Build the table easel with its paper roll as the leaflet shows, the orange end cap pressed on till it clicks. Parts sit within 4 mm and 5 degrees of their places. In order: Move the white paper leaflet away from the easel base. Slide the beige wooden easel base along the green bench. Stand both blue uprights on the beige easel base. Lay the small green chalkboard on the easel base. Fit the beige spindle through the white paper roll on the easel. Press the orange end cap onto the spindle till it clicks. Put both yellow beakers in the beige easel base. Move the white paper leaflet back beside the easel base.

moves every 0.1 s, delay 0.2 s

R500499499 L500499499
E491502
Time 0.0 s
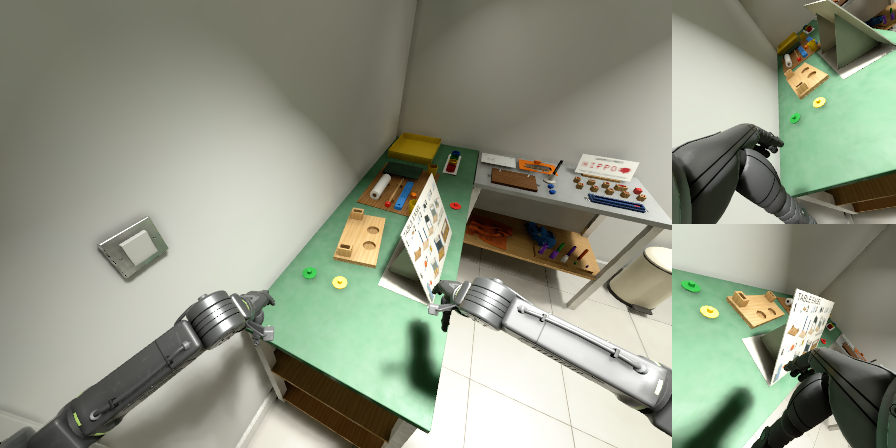C540 R565640334500600500512500599081t513490603i518589604m503590605r489590602l476588586e615590256 L458640326500600500488500401081t513510603i518411604m503410605r489410602l476412586e398612256 E507540

E468507
E435514
E401522
L500500499 E376528
E364530
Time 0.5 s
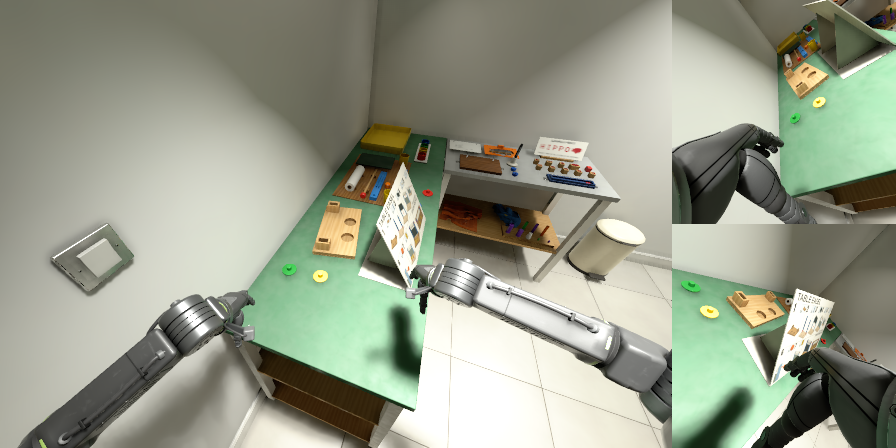C542 R547639343500600500496500600081t513490603i518589604m503590605r489590602l476588586e609589274 L443639319500600500504500400081t513510603i518411604m503410605r489410602l476412586e395611240 E498542

E367530
E384526
E414519
hold
hold
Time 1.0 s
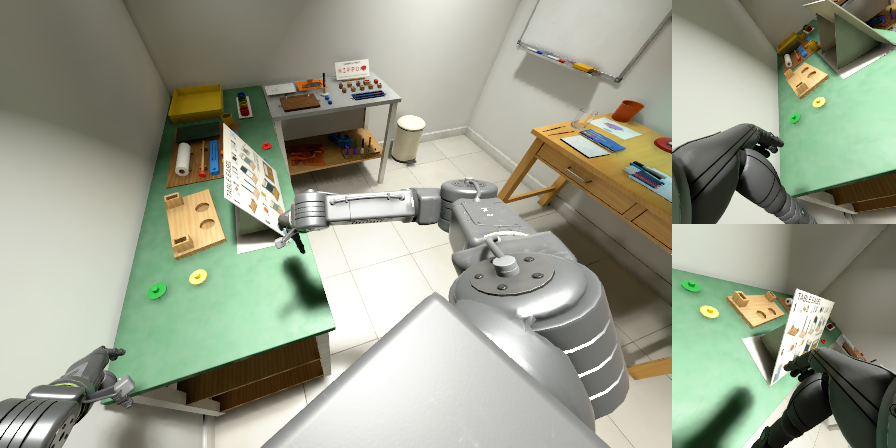C551 R465636349500600500435500576081t513490603i518589604m503590605r489590602l476588586e557586334 L399636265500600500565500424081t513510603i518411604m503410605r489410602l476412586e411608173 E459550

hold
hold
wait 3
E503500
E522497
E553492
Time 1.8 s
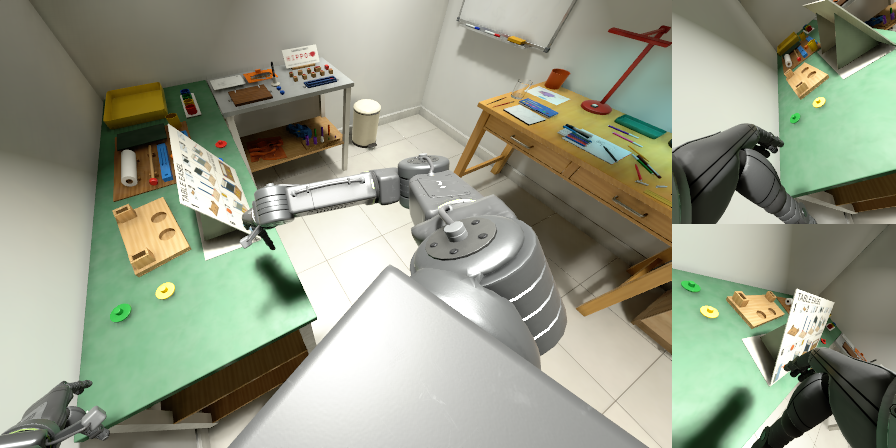C552 R451636344500600500426500567081t513490603i518589604m503590605r489590602l476588586e544586340 L396636253500600500574500433081t513510603i518411604m503410605r489410602l476412586e418608163 E452552

E587487
E615483
E628482
E625482
E606485
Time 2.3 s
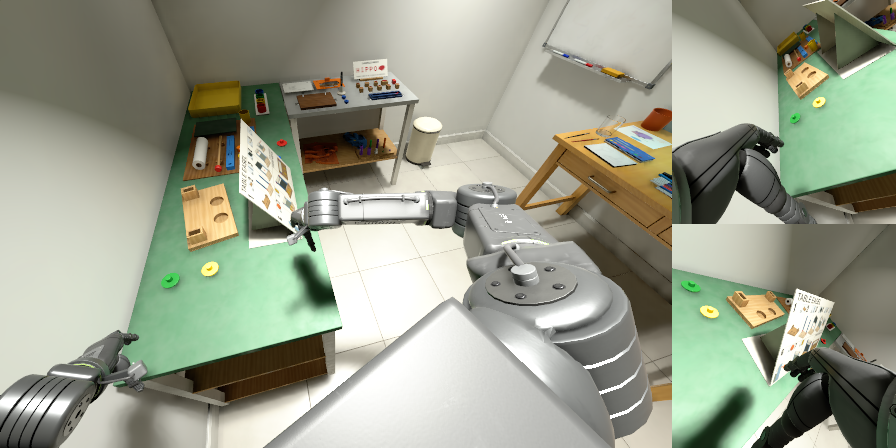C550 R487637353500600500449500586081t513490603i518589604m503590605r489590602l476588586e574586322 L407636283500600500551500414081t513510603i518411604m503410605r489410602l476412586e402609190 E469549

E573489
hold
hold
hold
hold
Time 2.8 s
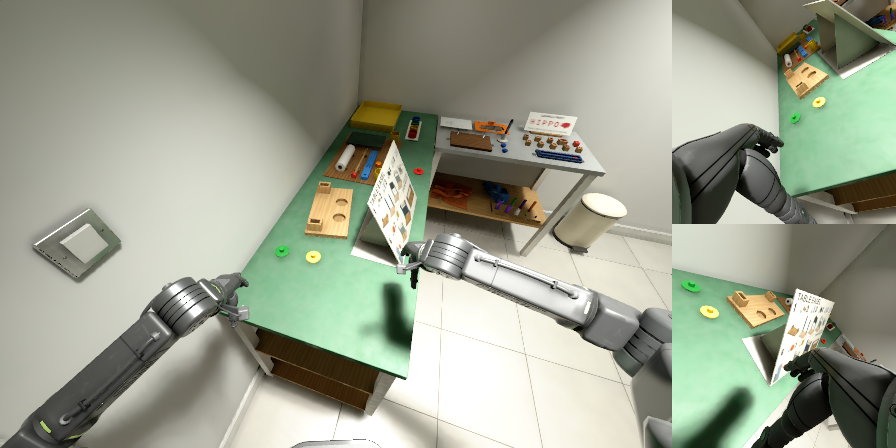C546 R550638343500600500499500600081t513490603i518589604m503590605r489590602l476588586e610588272 L446638321500600500501500400081t513510603i518411604m503410605r489410602l476412586e395610243 E499545

hold
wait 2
B499497502
B498490506
B496480511
B494470517
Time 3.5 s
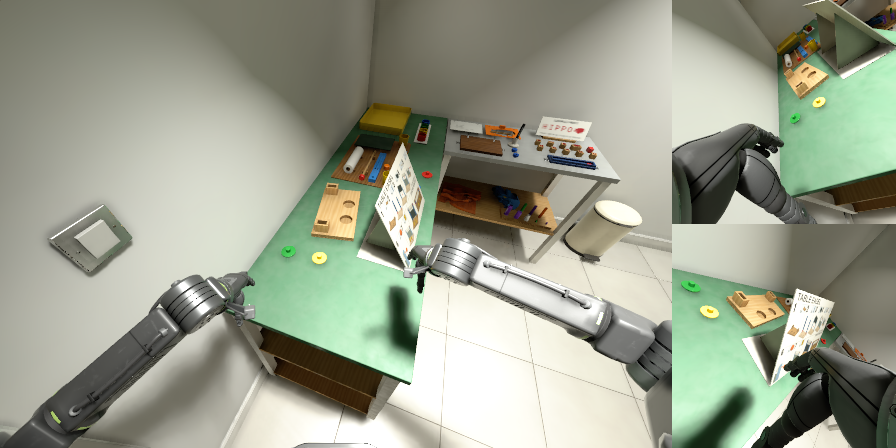C545 R552638342500600500501500600081t513490603i518589604m503590605r489590602l476588586e611588270 L448638322500600500499500400081t513510603i518411604m503410605r489410602l476412586e396610245 E500545

B493461523
B492453528
B490447531
B489441535
B489437537
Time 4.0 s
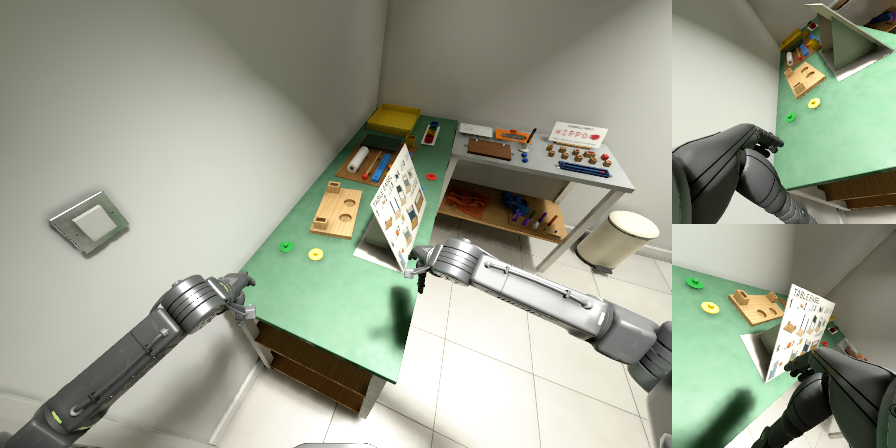C545 R553638342500600500501500600081t513490603i518589604m503590605r489590602l476588586e612588270 L448638322500600500499500400081t513510603i518411604m503410605r489410602l476412586e396610245 E500545

B489434539
B488434539
B489434539
B489436537
B490440535
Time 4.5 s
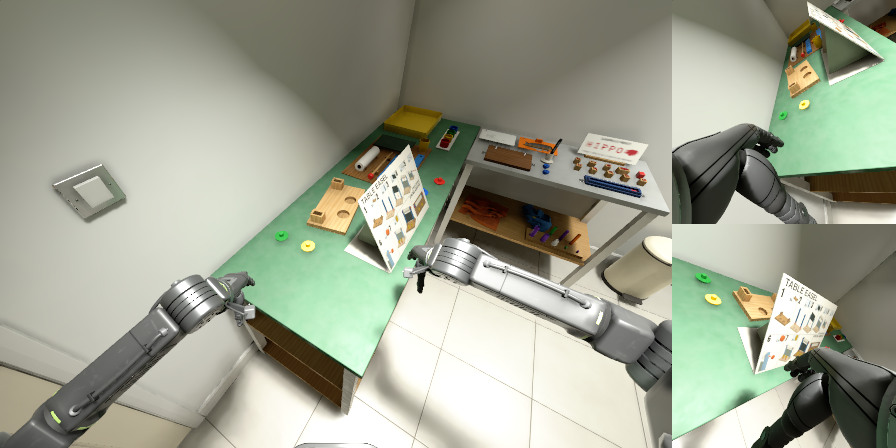C545 R552638342500600500501500600081t513490603i518589604m503590605r489590602l476588586e611588270 L447638322500600500499500400081t513510603i518411604m503410605r489410602l476412586e395610245 E500545

B490446532
B491453528
B492460523
R497499499 B494469518
B496479513
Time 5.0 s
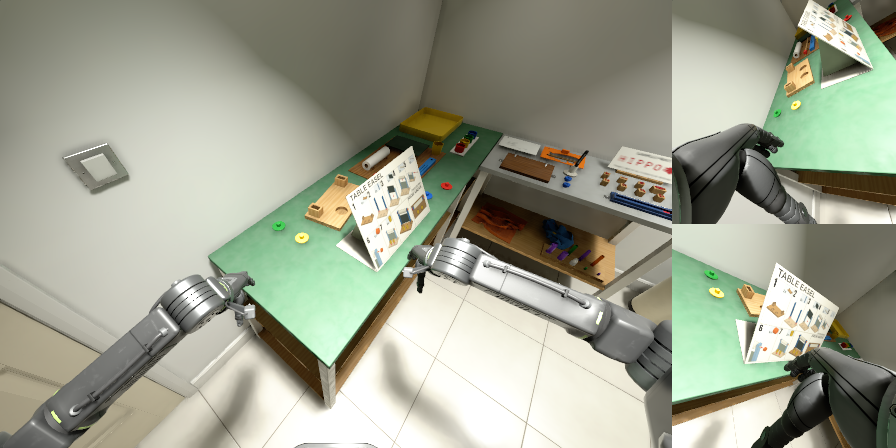C545 R552639342500600500501500600081t513490603i518589604m503590605r489590602l476588586e610588271 L447638322500600500499500400081t513510603i518411604m503410605r489410602l476412586e394610245 E500545

B498489507
B500494504
B504492505
B510484510
B515475517
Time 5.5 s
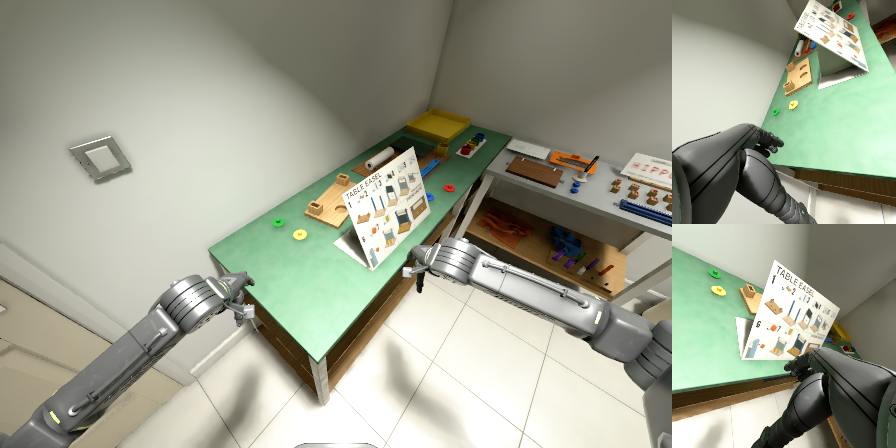C545 R552638342500600500501500600081t513490603i518589604m503590605r489590602l476588586e610588271 L447638322500600500499500400081t513510603i518411604m503410605r489410602l476412586e395610245 E500545

B520466522
B525459527
B529453531
B531448535
B533444537
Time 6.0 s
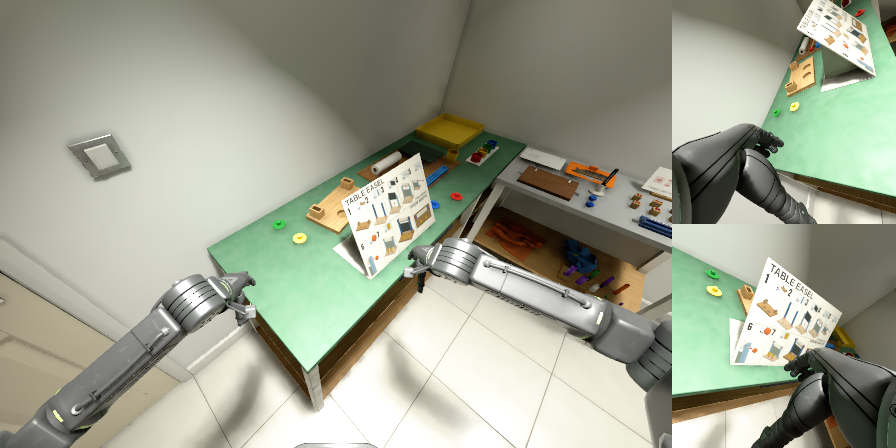C545 R553638342500600500501500600081t513490603i518589604m503590605r489590602l476588586e612588271 L448638322500600500499500400081t513510603i518411604m503410605r489410602l476412586e396610246 E500545

B535442538
B537441539
B537441539
B535443539
B533446537
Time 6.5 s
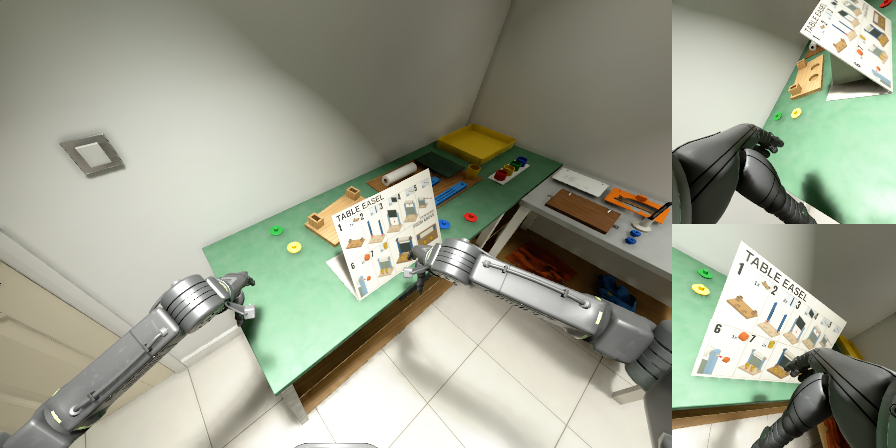C545 R552638342500600500501500600081t513490603i518589604m503590605r489590602l476588586e611588271 L447638322500600500499500400081t513510603i518411604m503410605r489410602l476412586e395610245 E500545

B531450534
B527455530
B523461525
B519468520
B514477515
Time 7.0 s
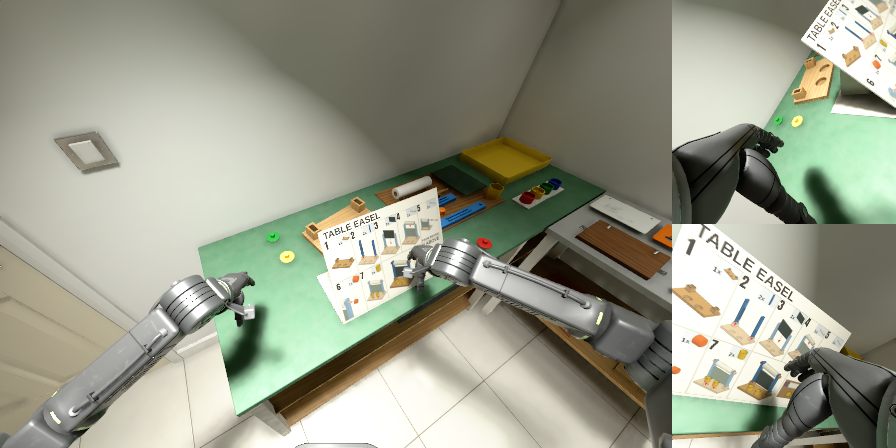C545 R552639341500600500501500600081t513490603i518589604m503590605r489590602l476588586e610588270 L447638321500600500499500400081t513510603i518411604m503410605r489410602l476412586e395610244 E500545

B508486510
B503494504
hold
hold
hold
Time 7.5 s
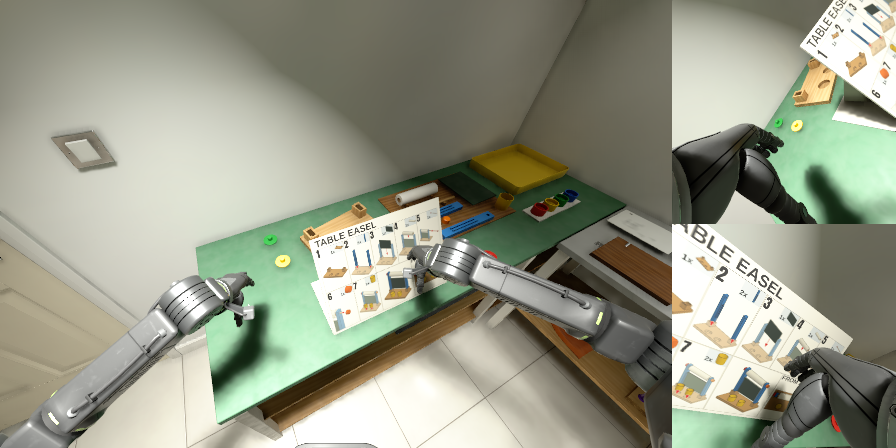C545 R551639341500600500501500600081t513490603i518589604m503590605r489590602l476588586e610588269 L447638321500600500499500400081t513510603i518411604m503410605r489410602l476412586e394610244 E500545

hold
hold
hold
hold
hold
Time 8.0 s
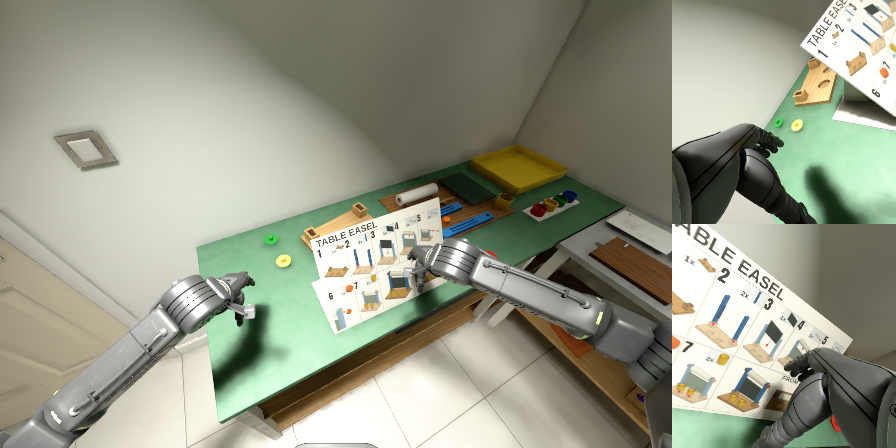C545 R552639342500600500501500600081t513490603i518589604m503590605r489590602l476588586e611588270 L447638322500600500499500400081t513510603i518411604m503410605r489410602l476412586e395610245 E500545

R494489508498497499500t500505501i500495501m500494500r500495500l500496502
R489478519495494499500t500511501i500489501m500489500r500489500l500492504
R482465532491491498500i500488501m500488500r500488500l500492504
R478458539489489498500t500512500i500488500m500488500r500488500l500494503e474474547
R475452544488487497500t500512500i500489500m500488500r500488500l501493503e469459554
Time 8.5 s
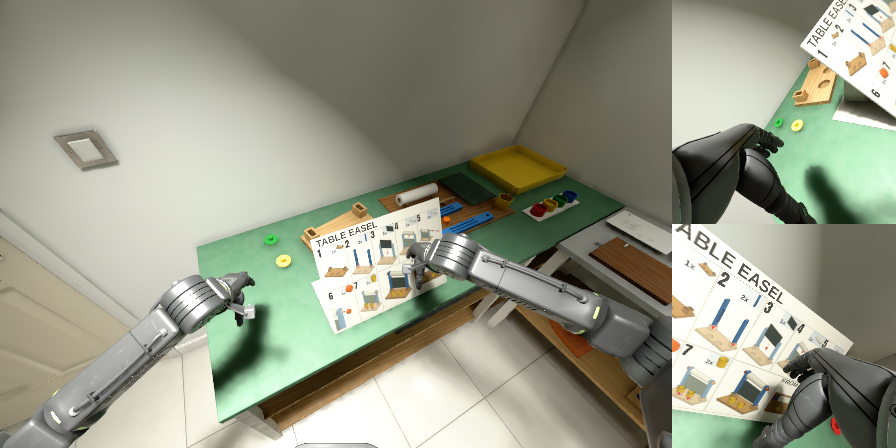C545 R551636344501600498498502600077t513494604i518584605m503584605r490585602l476584588e610588273 L447638322500600500499500400081t513510603i518411604m503410605r489410602l476412586e395610245 E500545

R474449546488487497500t500512500i500490500m500489500r500489500l501491502e464449555
R474447546488487497500t500511500i500496500m500497500r500494500l500491501e458444552
R473448547488487497500t500501500m500499500r500499500l500498500e450441548
R472454550487485497500t500502500i500497500m500498500r500498500l500497500e436443545
R471465552486485497500t501515497i500489498m500493499e419451540
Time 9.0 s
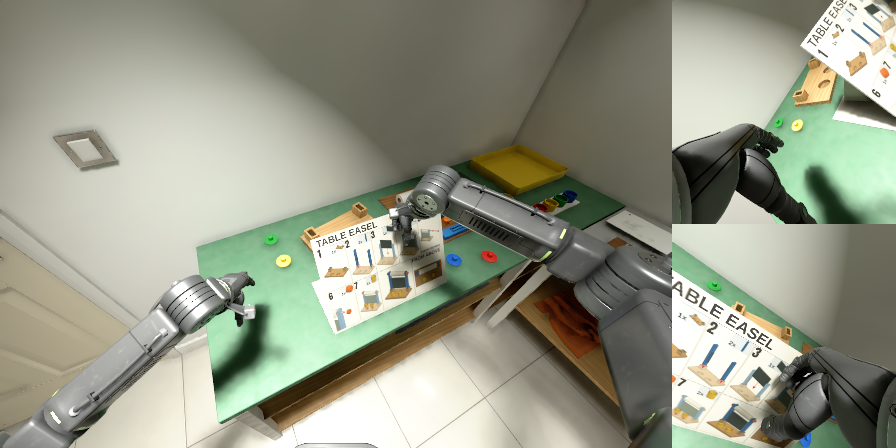C545 R542619360506598481482519597043t513512605i518567606m503568605r490568602l477571592e597573292 L447638321500600500499500400081t513510603i518411604m503410605r489410602l476412586e395610245 E500545

R473487547487486498500t500501500i500498500m500498500r500498500l500498500e409470532
R478509538490488498500m500499500l500499500e405491522
R487524520494491499500e434506510
R497530503l500499500
R503525494
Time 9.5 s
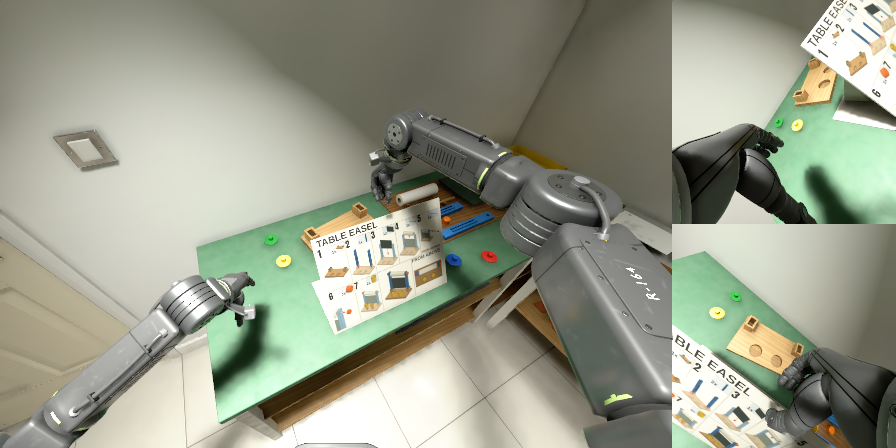C545 R531608379515592465465538586035t513517604i518564605m503565605r490566602l477569592e567557308 L448638321500600500499500400081t513510603i518411604m503410605r489410602l476412586e396610244 E500545

hold
hold
hold
hold
R500500498
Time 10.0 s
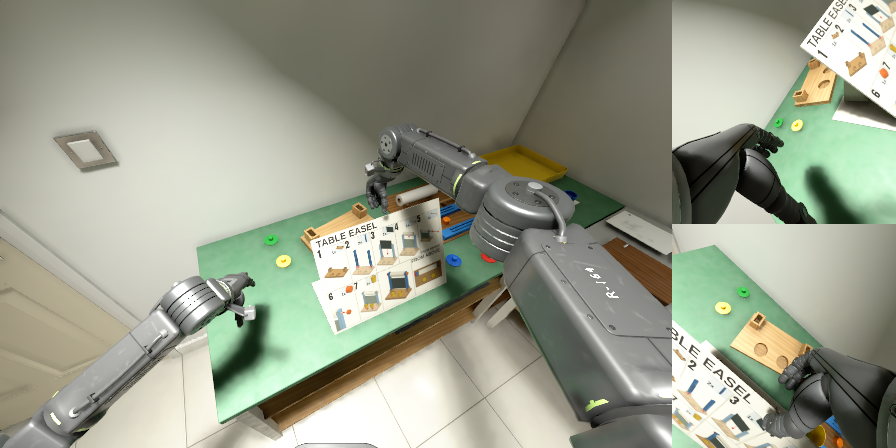C545 R530617380517591463461540583039t513513605i518565606m503565605r490566602l477568592e561560309 L447638321500600500499500400081t513510603i518411604m503410605r489410602l476412586e395610244 E500545

hold
hold
R502499497
R502499496
hold
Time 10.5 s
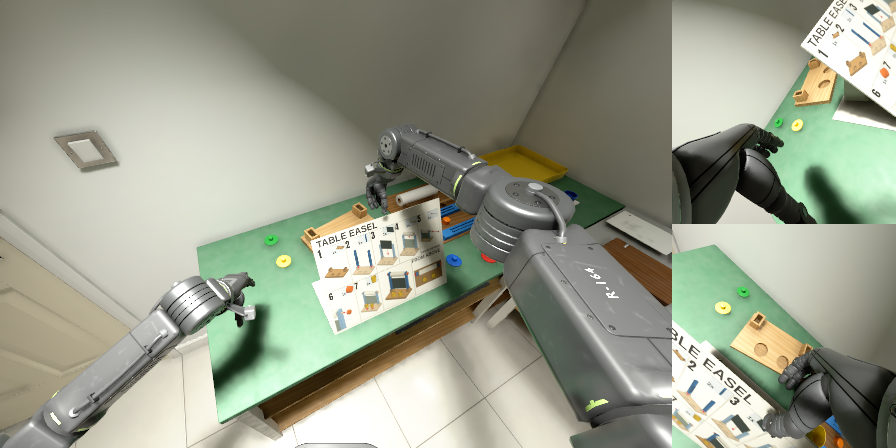C545 R531617380517591463462540583039t513513605i518565606m503565605r490566602l477568592e562561309 L448639321500600500499500400081t513510603i518411604m503410605r489410602l476412586e396610244 E500545

hold
hold
hold
R502507496
R504514493500501499500
R505521491
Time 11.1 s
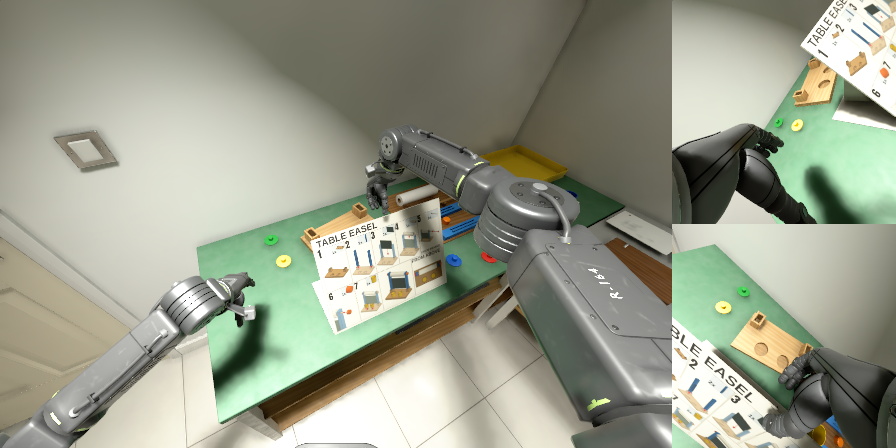C545 R531617380517591463462540583039t513513605i518565606m503565605r490566602l477568592e563560309 L448639321500600500499500400081t513510603i518411604m503410605r489410602l476412586e396610244 E500545

R506524489
R506524488
R505522489
R504516491
hold
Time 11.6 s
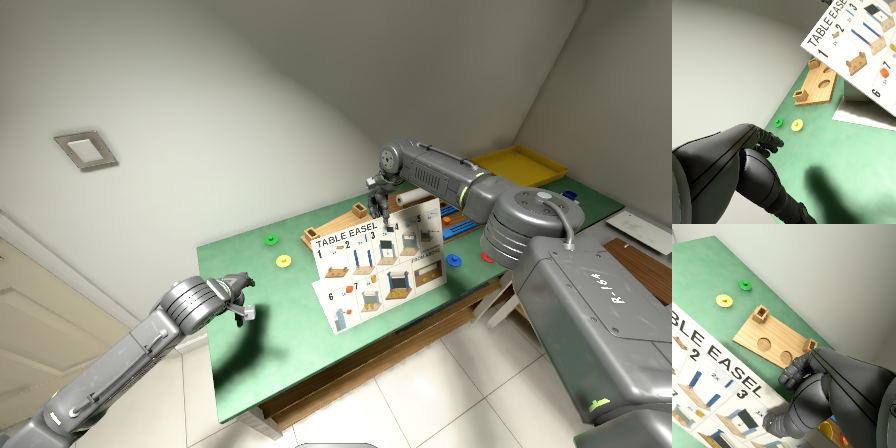C545 R532625377517591463463541583039t513513605i518565606m503565605r490566602l477568592e567564308 L448639321500600500499500400081t513510603i518411604m503410605r489410602l476412586e396610244 E500545

hold
hold
hold
hold
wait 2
R500499499
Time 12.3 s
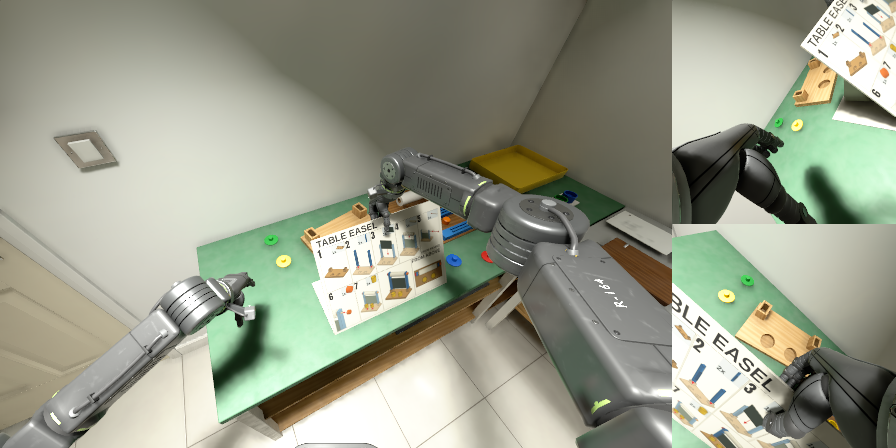C545 R533629375517591463463541583039t513513605i518565606m503565605r490566602l477568592e569566307 L448639321500600500499500400081t513510603i518411604m503410605r489410602l476412586e396610244 E500545

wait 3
Rt500503500i500497500m500497500r500497500l500498500
Rt500505500i500494500m500495500r500495500l500496500
Rt500505500m500495500r500495500
Rt500505500i500494500m500495500r500495500l500496500
Rt500504500i500494500m500495500r500495500l500496500
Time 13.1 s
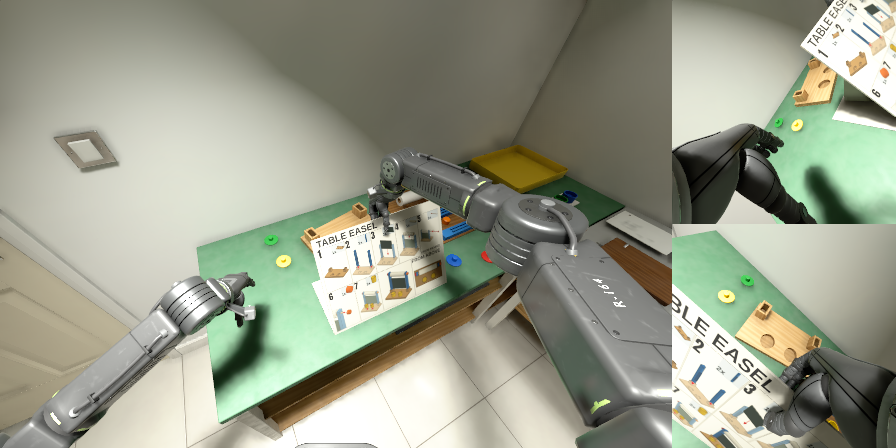C545 R533629375517591463463541583033t513516605i518562606m503562605r490563602l477565592e569566307 L448639321500600500499500400081t513510603i518411604m503410605r489410602l476412586e396610244 E500545

Rt500504500i500494500m500495500r500495500l500496500
Rt500504500i500494500m500495500r500495500l500496500
Rt500505500i500494500m500495500r500495500l500495500
Rt500505500i500494500m500495500r500495500l500495500
Rt500505500i500494500m500495500r500494500l500495500
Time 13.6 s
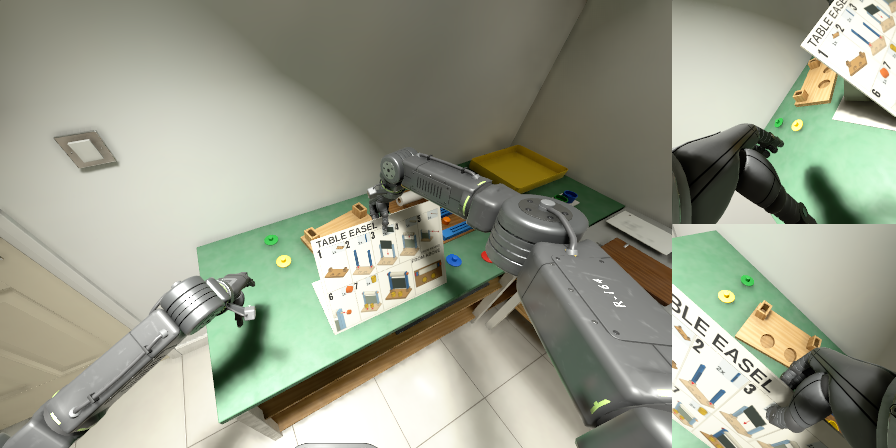C545 R533629375517591463463541583019t513522605i518553606m503555605r490555602l477559592e569566307 L448639321500600500499500400081t513510603i518411604m503410605r489410602l476412586e396610244 E500545

Rt500505500i500494500m500495500r500494500l500495500
Rt500505500i500493500m500495500r500494500l500494500
Rt500505500m500495500r500494500l500494500
Rt500505500m500495500r500494500l500494500
Rt500503500m500497500l500494500
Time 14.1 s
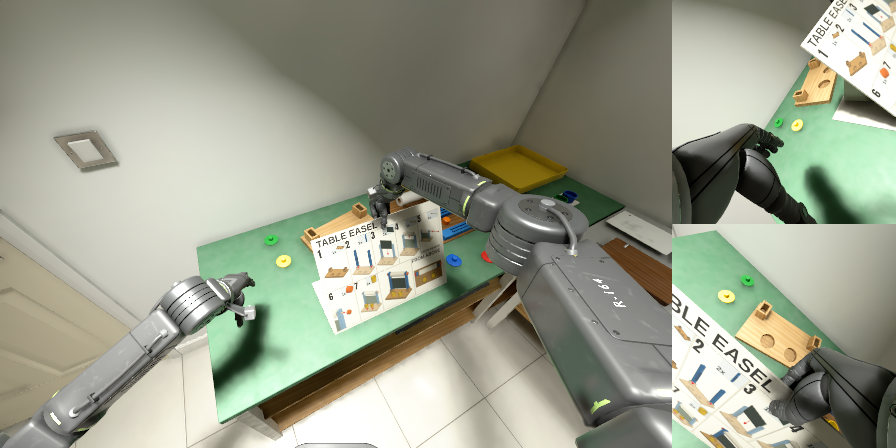C545 R533629375517591463463541583004t513529605i518544606m503547605r490547603l477551592e569566307 L448639321500600500499500400081t513510603i518411604m503410605r489410602l476412586e396610244 E500545

Rt500508497i499494498m500499499r500494499l500492500
R501499498t501516493i499490496m500498498r500497498
Rt502521490i499488494m500496497r501496498
Ri499489495m500497498r501496498l502497499
Rt503522491i498488495m500496499r501497499l502497499
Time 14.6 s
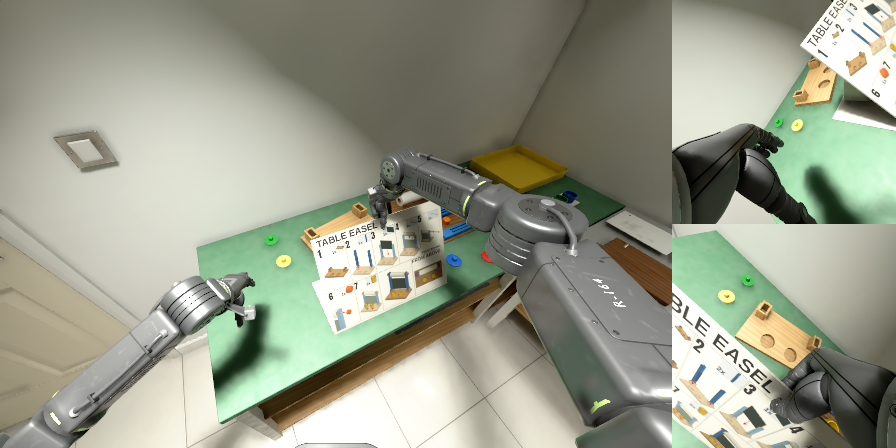C545 R533629375517591463462541583000t513531605i518542605m503543604r489543603l476543593e569566307 L448639321500600500499500400081t513510603i518411604m503410605r489410602l476412586e396610244 E500545

Rt502521491
Rr501496498
R501498498m501497498
R504494491504500502500
R508490482507500504500e541491490
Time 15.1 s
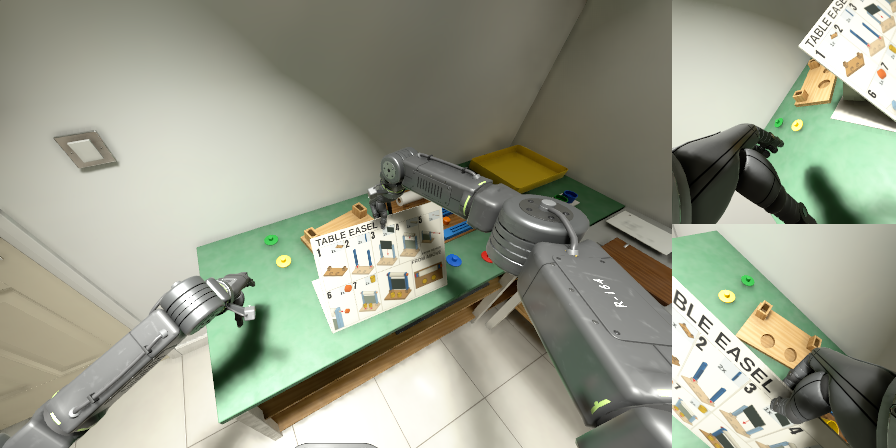C545 R533629375517591463462541583000t513532604i518542605m503542605r490542602l476542593e569566307 L448639321500600500499500400081t513510603i518411604m503410605r489410602l476412586e396610244 E500545

R512487474511500506500
R514485469512500506500
R515485467512500507500
R515486467512500507500
R515486467512500507500
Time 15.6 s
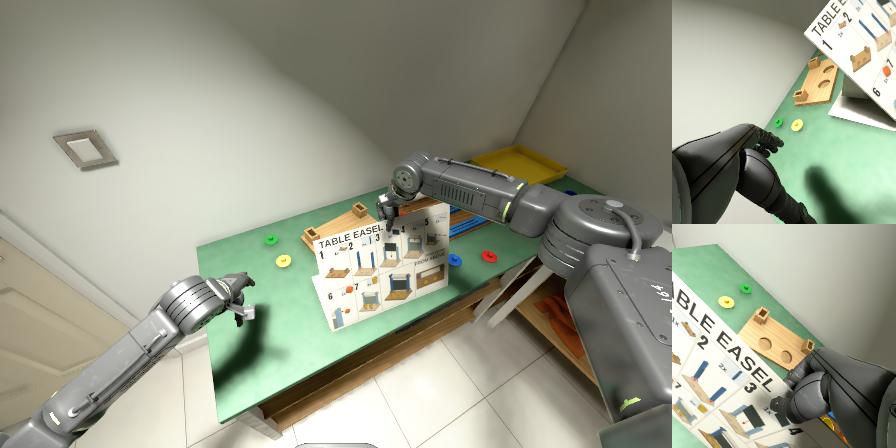C545 R536625368513596474460529587000t513532604i518542605m504542604r490542602l476542592e584563302 L447638321500600500499500400081t513510603i518411604m503410605r489410602l476412586e395610244 E500545

R514482468512500506500r500498499l502498499
R510471476509500504500
R506459485506500503500
R502456493e509480494
R500459497l499500500
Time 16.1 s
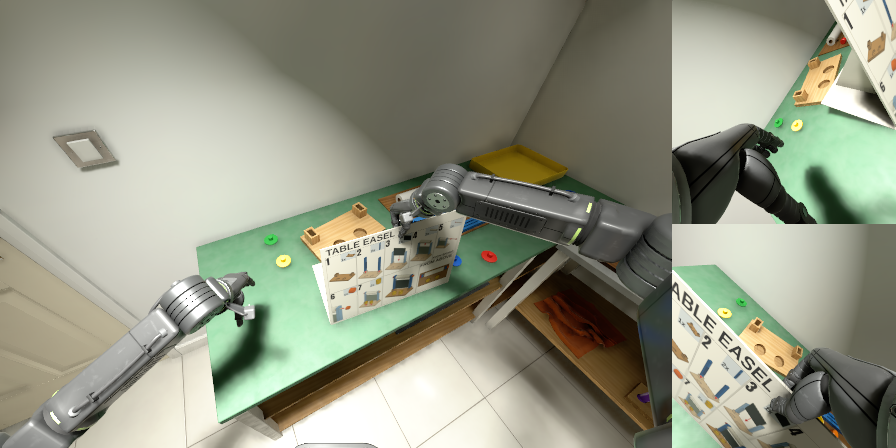C545 R541617358505599489459512590000t513532604i518542605m504542604r489541602l477540592e602560291 L447638321500600500499500400081t513510603i518411604m503410605r489410602l476412586e395610244 E500545

R500473498
R500484499
hold
hold
hold
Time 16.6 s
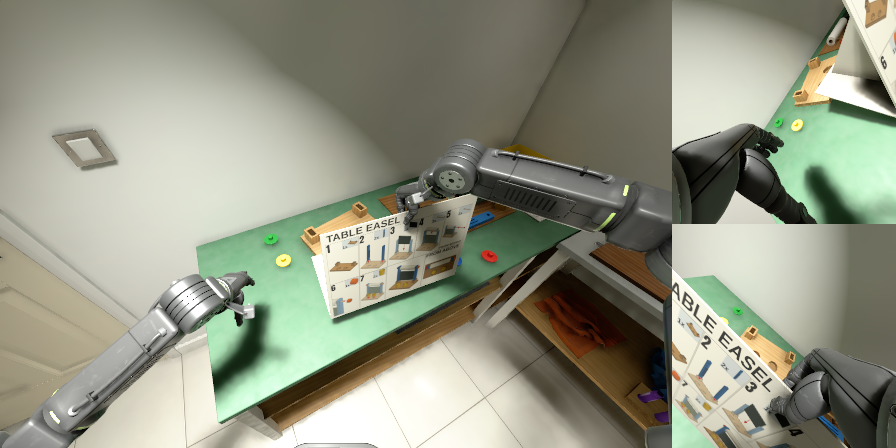C545 R542605357504599491458510590000t513532604i518542605m504542604r489541602l476541592e605554289 L447638321500600500499500400081t513510603i518411604m503410605r489410602l476412586e395610245 E500545

hold
hold
hold
R499499499
hold
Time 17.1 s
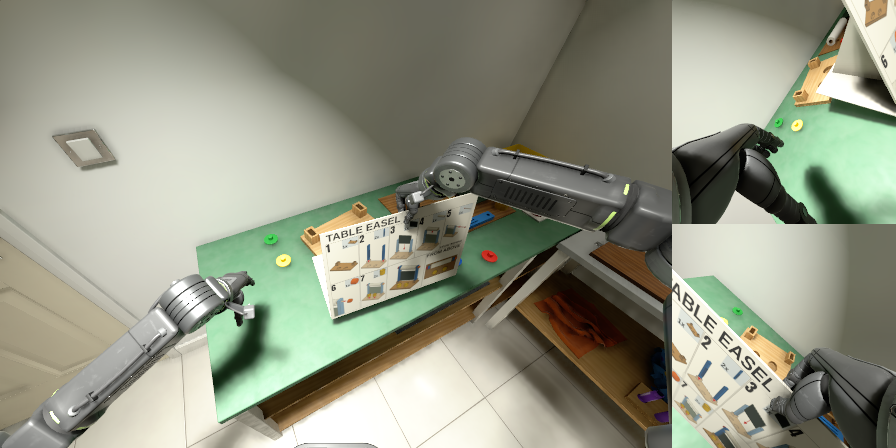C545 R542605357504599490458510590000t513532604i518542605m504542604r489541602l476541592e605554289 L447638321500600500499500400081t513510603i518411604m503410605r489410602l476412586e395610245 E500545

hold
hold
Rt503521491l501499500
Ri499492497
Rt502521491
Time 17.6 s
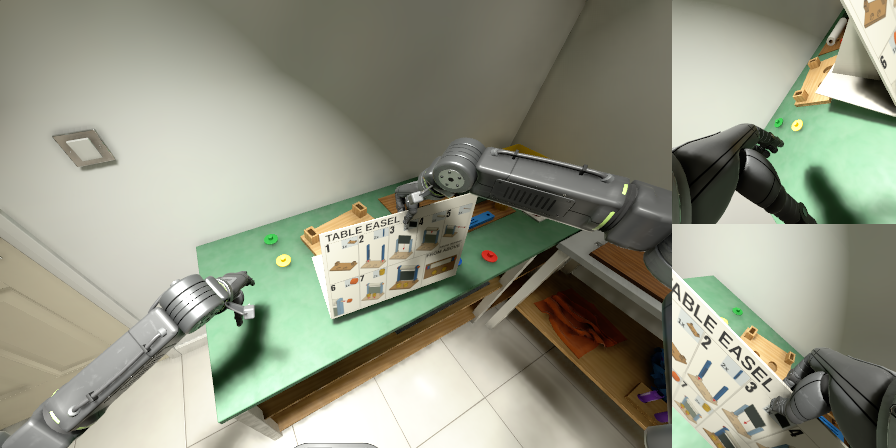C545 R541605357504599490458510590000t513532604i518542605m504542604r489541602l476541592e605554289 L447638321500600500499500400081t513510603i518411604m503410605r489410602l476412586e395610245 E500545

hold
hold
Rt500520491
hold
hold
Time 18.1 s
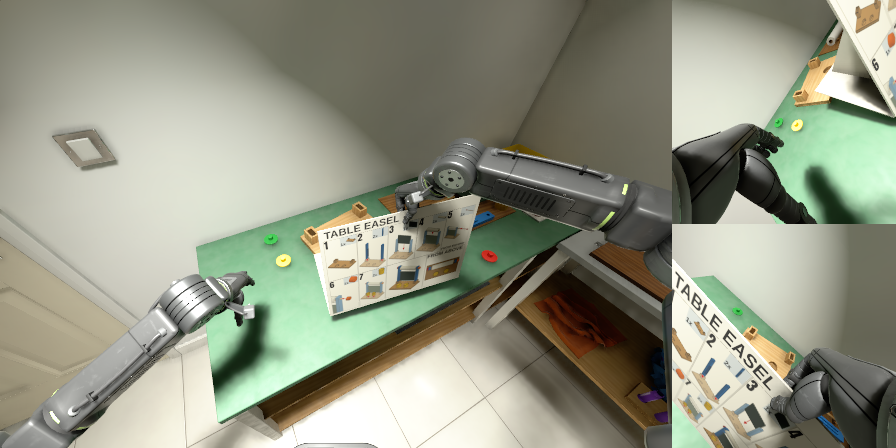C545 R541605357504599491458510590000t514532604i518543606m504543604r489541602l477540592e605554289 L447638321500600500499500400081t513510603i518411604m503410605r489410602l476412586e395610245 E500545

hold
B499499503
B497494514
R500498498 B494487529
B491480544
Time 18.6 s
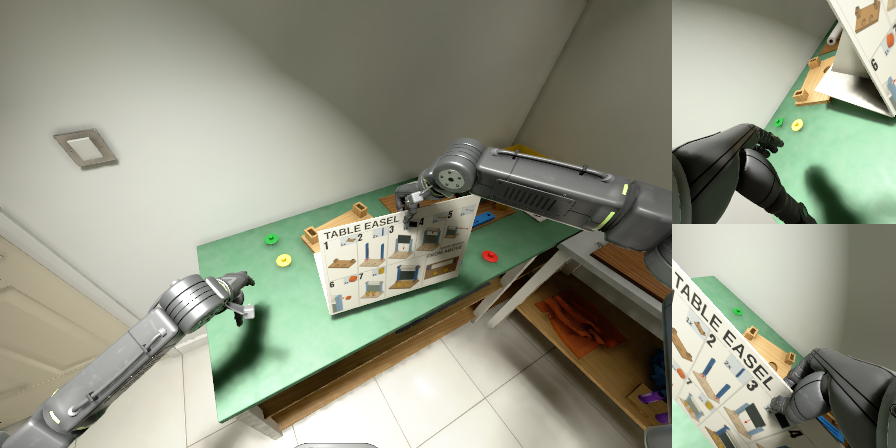C545 R541605357504599490458510590000t513533604i518544606m504543604r489541602l477540592e605554288 L448638321500600500499500400081t513510603i518411604m503410605r489410602l476412586e395610245 E500545

B488475555
B486471565
B486468571
B486467574
B486467572
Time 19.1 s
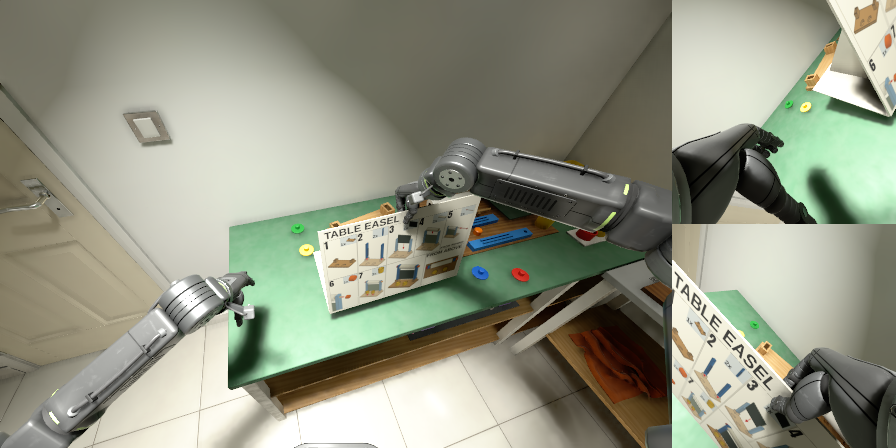C545 R541605357504599491458510590000t513533604i518544606m504543604r489541602l477540592e606554287 L447637321500600500499500400081t513510603i518411604m503410605r489410602l476412586e395610248 E500545

B486469568
B488473560
B490478549
B492484536
B495491522
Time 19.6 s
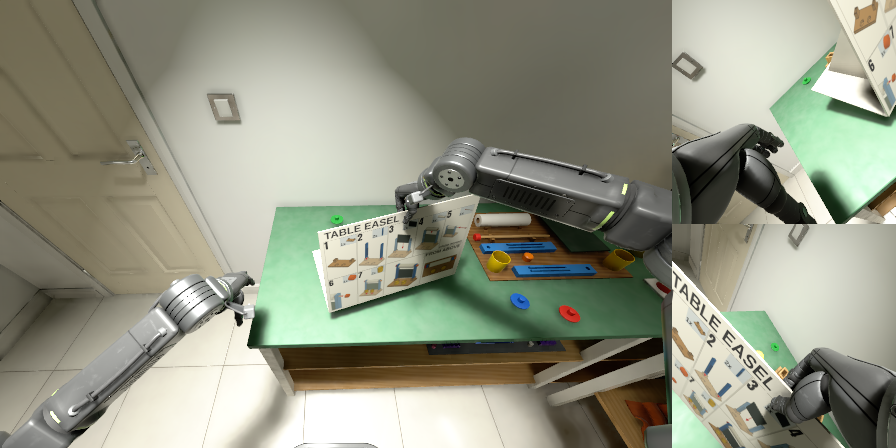C545 R541605357504599491458510590000t513533604i518544606m504543604r489541602l477540592e605554288 L447637322500600500499500400081t513510603i518411604m503410605r489410602l476412586e394610248 E500545

B498496510
B498496511
B495492524
B492487541
B490482554
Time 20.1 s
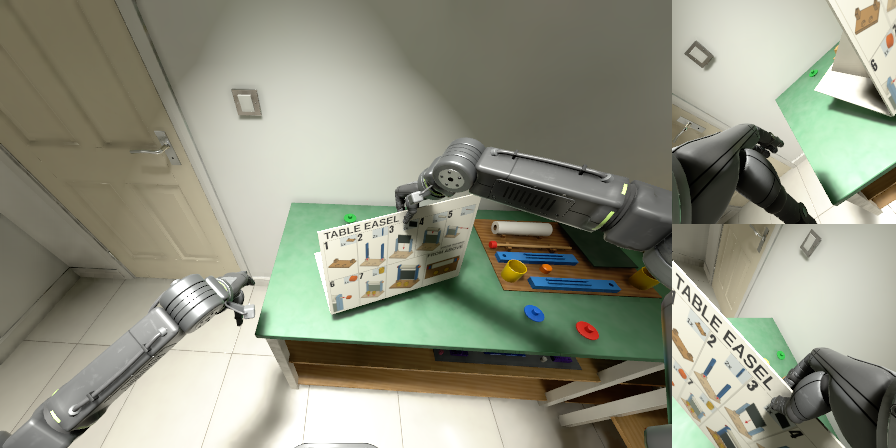C545 R541605357504599490458510590000t513533604i518544606m504543604r489541602l477540592e606554288 L448638321500600500499500400081t513510603i518411604m503410605r489410602l476412586e396610246 E500545

B489478563
B487476570
B487475573
B487475573
B488476570
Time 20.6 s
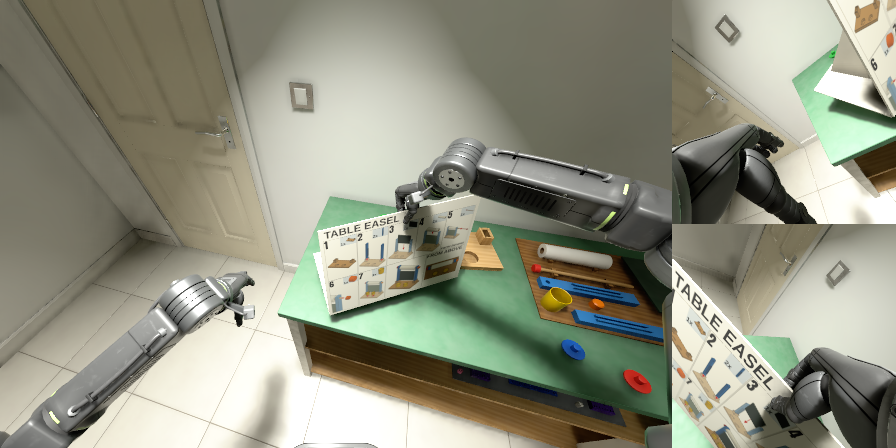C545 R541605357504599491458510590000t513533604i518544606m504543604r489541602l477540592e606554287 L447637321500600500499500400081t513510603i518411604m503410605r489410602l476412586e395610249 E500545

B488479563
B490483553
B492487540
B495491526
B498495512
